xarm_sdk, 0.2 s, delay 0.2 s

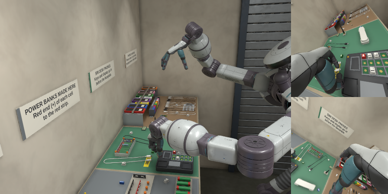R 723 -151 484, 0 0 -100, 100 0 0, 119, tips 21 -14 152, 30 130 154, 6 130 155. L 795 218 67, -1 0 -100, -53 85 1, 9, tips 24 -37 133, 26 -79 135, 9 -54 93. Base. Camera 599 1330 773, 20 -93 -31, -98 -20 -4
right.set_servo_cartesian([722.6, -150.9, 484.1, -179.7, 0.2, 90.1])
right.set_gripper_position(850)
right.move_thumb(21.4, -13.6, 151.9)
right.move_index(29.9, 129.6, 153.6)
right.move_middle(5.8, 130.3, 154.5)
left.set_servo_cartesian([794.9, 217.7, 66.6, 179.6, -0.8, -147.9])
left.set_gripper_position(66)
left.move_thumb(24.3, -37.1, 133.2)
left.move_index(26.0, -79.0, 135.3)
left.move_middle(8.7, -54.4, 92.7)
base.move(0.0, 0.0, 0.0)

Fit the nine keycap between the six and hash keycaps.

right.set_servo_cartesian([722.4, -151.0, 484.6, -179.7, 0.2, 90.1])
right.move_thumb(21.2, -13.5, 151.9)
right.move_index(30.0, 129.5, 153.6)
right.move_middle(5.7, 130.2, 154.5)
left.set_servo_cartesian([913.4, 244.0, 63.7, 179.9, -0.1, -114.4])
left.set_gripper_position(65)
left.move_thumb(24.4, -37.8, 133.2)
left.move_index(26.3, -78.7, 135.2)
left.move_middle(8.7, -54.6, 92.0)
base.move(0.1, 0.1, 0.0)
